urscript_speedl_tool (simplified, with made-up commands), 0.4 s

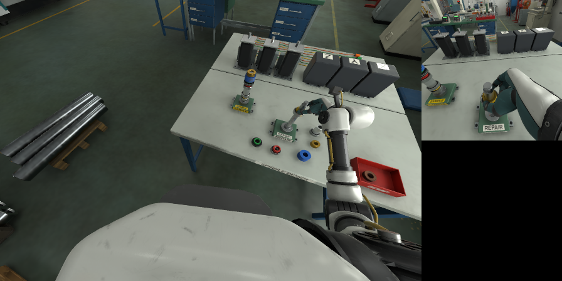R 431 500 464, -48 77 42, 66 0 75, 19, tips 16 24 124, 15 71 125, 6 45 64, -10 43 57, -22 42 51. Base. Camera 693, 0 86 51, 100 0 0

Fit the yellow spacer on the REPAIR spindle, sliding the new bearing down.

speedl(in_tool([-0.015, 0.000, 0.014, -0.05, 0.01, -0.04]), a=5)
rq_move(243)
set_thumb([-0.002, 0.009, -0.002])
set_index([0.004, -0.012, -0.003])
set_middle([0.000, 0.000, 0.000])
set_ring([0.000, 0.000, 0.000])
set_little([0.000, 0.000, 0.000])
set_base([0.000, 0.000, 0.000])
